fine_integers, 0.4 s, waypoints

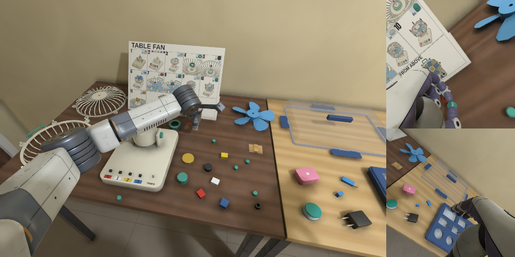R 280 -450 350, 0 0 -100, 100 0 0, 96, tips 15 -12 123, 21 106 124, 4 106 125, -13 107 122, -28 104 102. L 692 98 37, 0 0 -100, -100 2 0, 3, tips 18 -33 107, 19 -57 109, 6 -45 63, -10 -43 56, -22 -41 51. Base. Head 10 44. Camera 131 14 563, 71 13 -69, 17 -98 0
27959,-45035,35040,-22203,-22215,8,9600,1494,-1205,12306,2111,10566,12423,395,10634,12532,-1254,10670,12162,-2814,10437,10222,69210,9837,3726,-21983,22425,23,265,1805,-3288,10677,1909,-5653,10913,629,-4452,6272,-986,-4269,5601,-2168,-4146,5069,0,0,0,1753,7644

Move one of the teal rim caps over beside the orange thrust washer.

27953,-44969,35074,-22203,-22223,3,9600,1492,-1200,12307,2112,10562,12425,393,10631,12533,-1256,10666,12164,-2815,10434,10224,69167,9214,148,-22145,22256,24,0,1822,-3832,10304,2053,-4621,10334,631,-4458,6269,-1018,-4205,5629,-2130,-4149,5060,0,0,1,1753,7645
